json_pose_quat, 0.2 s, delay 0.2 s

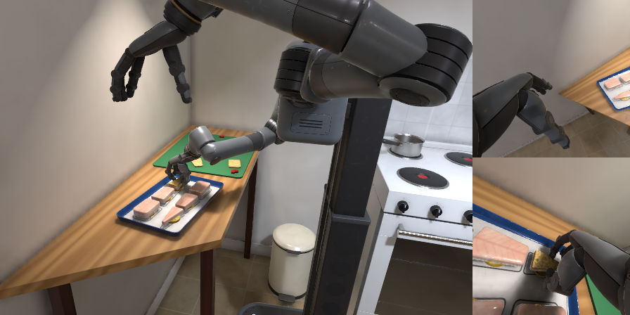R 475 -99 26, -2 1 -100, 87 -50 -2, 10, tips 17 28 108, 25 64 109, 6 44 68, -13 41 60. L 360 365 465, -1 0 -100, -100 0 1, 96, tips 17 13 122, 29 -106 123, 6 -107 125, -18 -107 121. Base. Camera 127 940 603, 12 -91 -40, -99 -15 5
{"right": {"position": [0.475, -0.099, 0.026], "rotation": [0.009, -0.866, -0.501, 0.004], "gripper": 0.010, "thumb": [0.017, 0.028, 0.108], "index": [0.025, 0.064, 0.109], "middle": [0.006, 0.044, 0.068], "ring": [-0.013, 0.041, 0.060]}, "left": {"position": [0.360, 0.365, 0.465], "rotation": [0.001, 0.707, -0.707, -0.003], "gripper": 0.096, "thumb": [0.017, 0.013, 0.122], "index": [0.029, -0.106, 0.123], "middle": [0.006, -0.107, 0.125], "ring": [-0.018, -0.107, 0.121]}, "base": [0.000, 0.000, 0.000]}

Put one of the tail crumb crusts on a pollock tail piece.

{"right": {"position": [0.475, -0.100, 0.028], "gripper": 0.009}, "left": {"position": [0.361, 0.365, 0.465], "rotation": [0.001, 0.707, -0.707, -0.004]}}
